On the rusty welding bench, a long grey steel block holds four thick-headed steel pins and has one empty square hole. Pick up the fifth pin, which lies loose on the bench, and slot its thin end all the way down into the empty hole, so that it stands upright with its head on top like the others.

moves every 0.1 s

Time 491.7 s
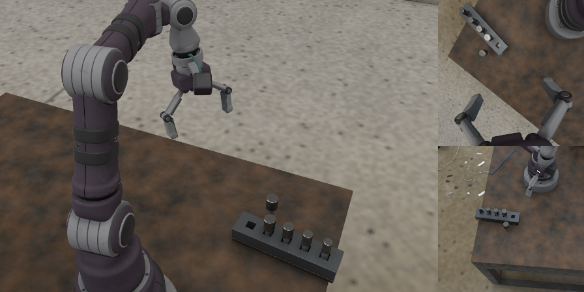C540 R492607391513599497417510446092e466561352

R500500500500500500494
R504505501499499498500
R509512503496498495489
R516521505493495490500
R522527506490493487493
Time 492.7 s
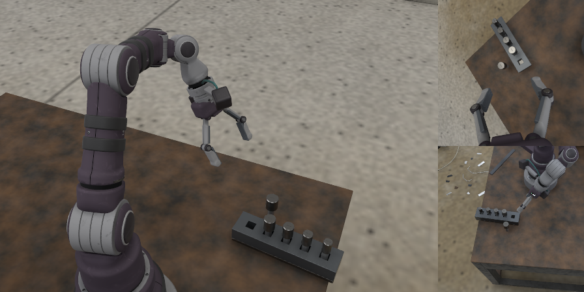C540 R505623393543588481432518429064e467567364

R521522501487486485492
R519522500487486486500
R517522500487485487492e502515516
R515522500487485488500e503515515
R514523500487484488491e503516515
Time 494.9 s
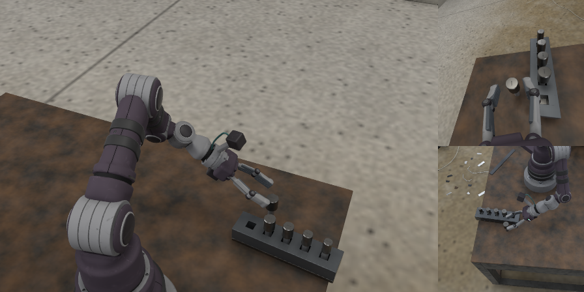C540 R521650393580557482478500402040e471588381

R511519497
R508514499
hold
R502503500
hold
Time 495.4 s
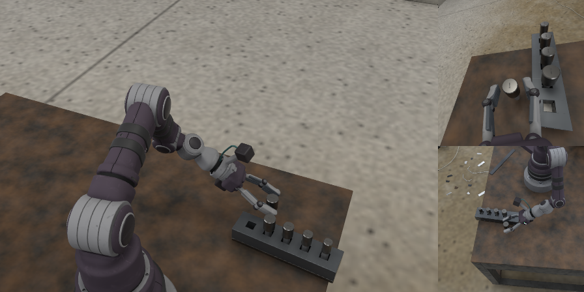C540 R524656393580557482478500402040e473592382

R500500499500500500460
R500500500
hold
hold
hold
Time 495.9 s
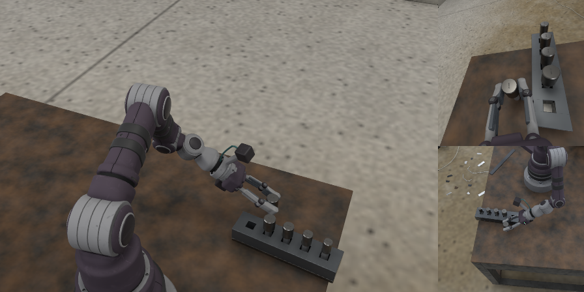C540 R524656392580557482478500402023e473592382

hold
hold
hold
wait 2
R499488499
R497476497500498501500
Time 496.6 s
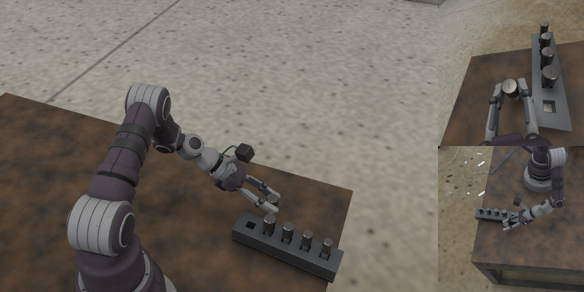C540 R524655392580557483478500402023e473591382

R490463490500497500500
R483459483500496500500
R476469477500496500500
R475484475499497500500
R479500479499498500500
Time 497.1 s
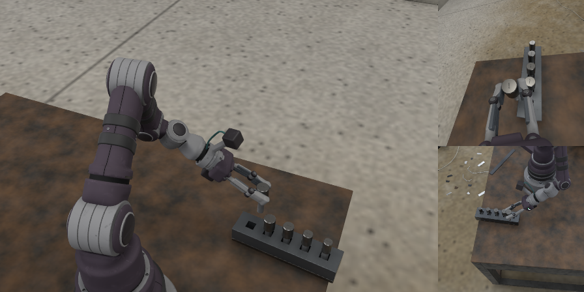C540 R517642386581558487484501401023e470577374

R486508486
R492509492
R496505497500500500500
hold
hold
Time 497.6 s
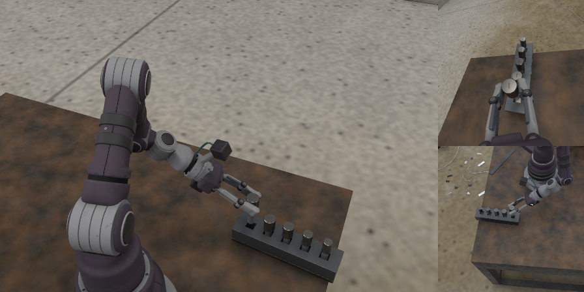C540 R513645382581558487484500401023e468577375

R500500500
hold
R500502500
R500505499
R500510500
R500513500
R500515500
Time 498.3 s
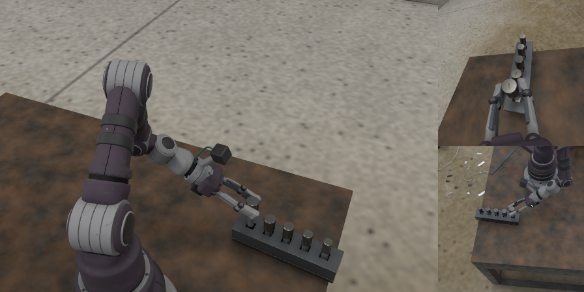C540 R513647382581558487484500401023e469579376

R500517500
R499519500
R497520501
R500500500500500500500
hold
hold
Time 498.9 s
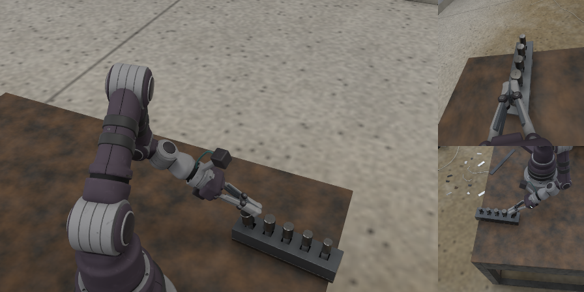C540 R514648382582556487484500401000e469581378

hold
hold
R497497501500500500540
R495494501
R496494501
R498496500
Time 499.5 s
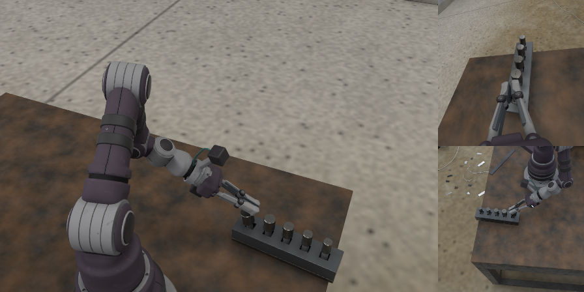C540 R513647382582556487484500401002e468580377

hold
hold
hold
hold
hold
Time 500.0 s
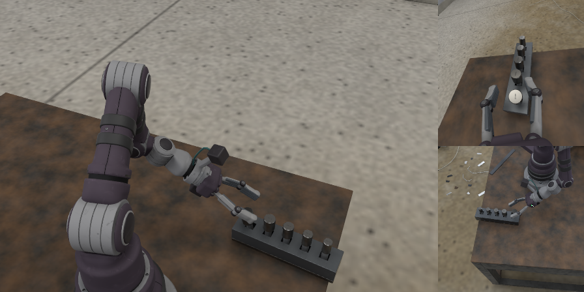C540 R513647382582556487484500401046e468580377

hold
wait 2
R499506500502501497500
R498512500504501495496e502518510
R497516500505502493500e501524513
R496516500505502493494
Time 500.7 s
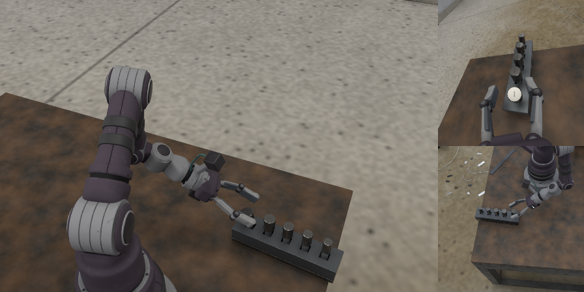C540 R513650382584552487483504402046e468584379

R497514500
R498510500503501496500
R499506500
hold
hold
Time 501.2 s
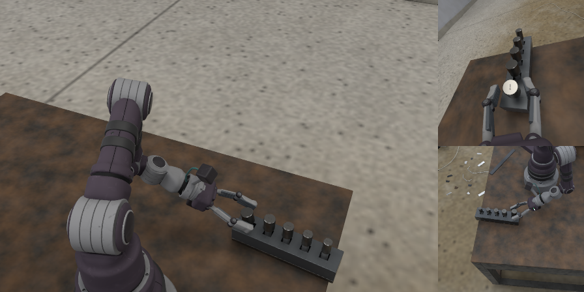C540 R512654382587548488482509402040e467590382

R500500500500500500460
hold
hold
hold
hold
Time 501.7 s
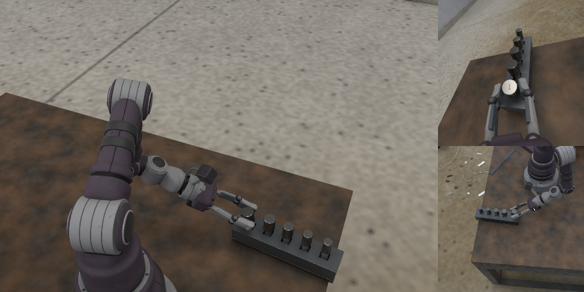C540 R512654382587548488481509402024e467590382

hold
hold
hold
hold
hold
R502499501499500506500
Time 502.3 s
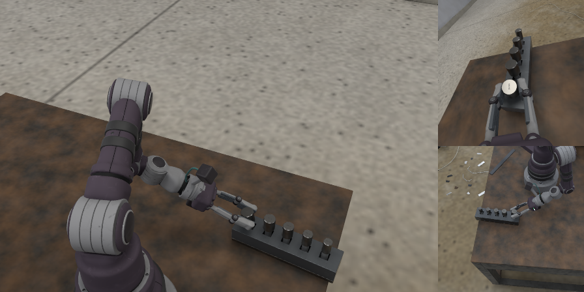C540 R512654382587548488481509402023e467590382

R504499501498500511500
R505499501497500515500
R504499501497499515500
R503500500
R502501500
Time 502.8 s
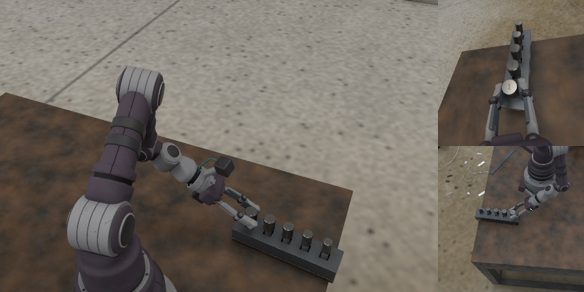C540 R513654382577562486481502402023e472583378

R501502500499500502500
hold
hold
hold
R500502500500500500515
R500502500500500500512
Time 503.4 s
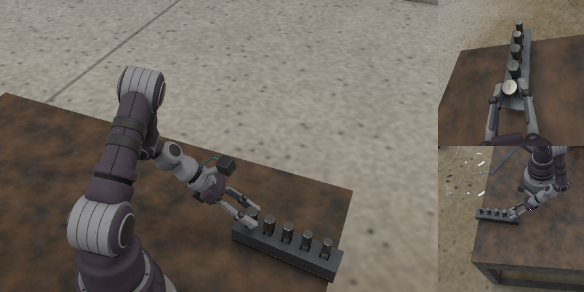C540 R513654382577563486481501402023e473583378

hold
hold
hold
hold
R500498500
R499493500
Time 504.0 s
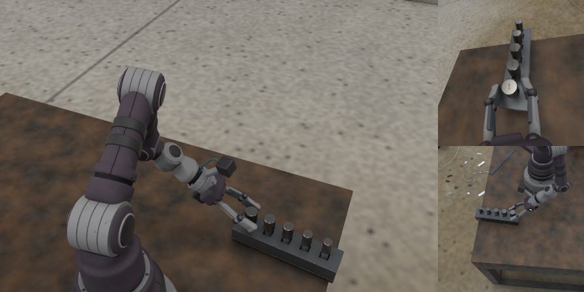C540 R513654382577563486481501402035e473583378

R498485500500500500512
R495475501
R493467501500500500527
R489462502
R487462502500500500528
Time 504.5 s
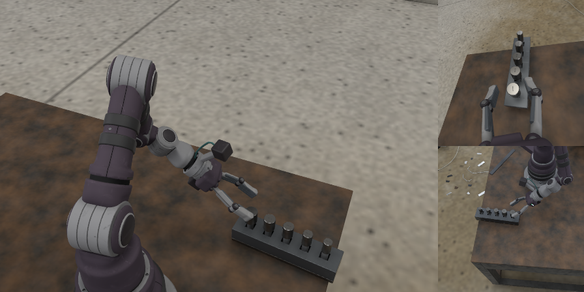C540 R511644383576563486481501402048e470575373

R487467503
R489474502
R493484501
hold
hold
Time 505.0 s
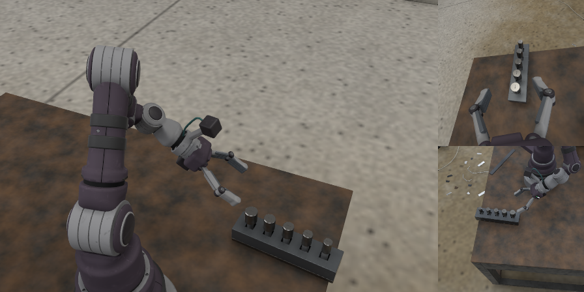C540 R507634383576563486481501402069e467569367

hold
hold
hold
hold
hold
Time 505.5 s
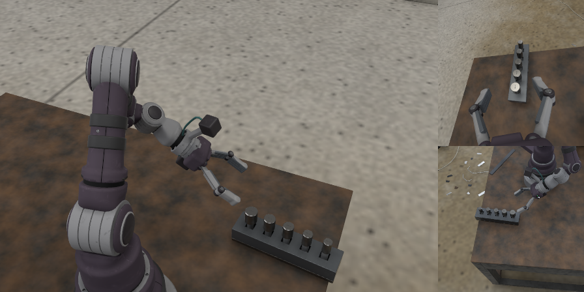C540 R507634383576563486481501402069e467569367

hold
hold
hold
hold
hold
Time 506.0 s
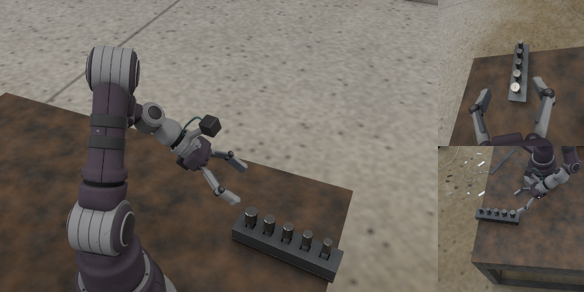C540 R507634383576563486481501402069e467569367

done
